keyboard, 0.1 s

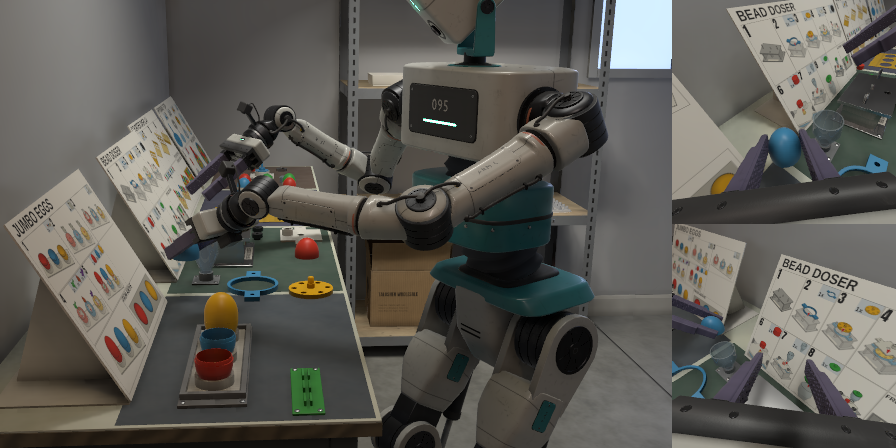R -301 362 1741, -66 57 -48, -59 0 81, 72. L -296 429 1501, -64 53 56, 66 0 75, 51. Base. Camera 1325, 0 24 97, 100 -1 0

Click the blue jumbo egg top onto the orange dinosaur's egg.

L> d4 r3 s13 x4
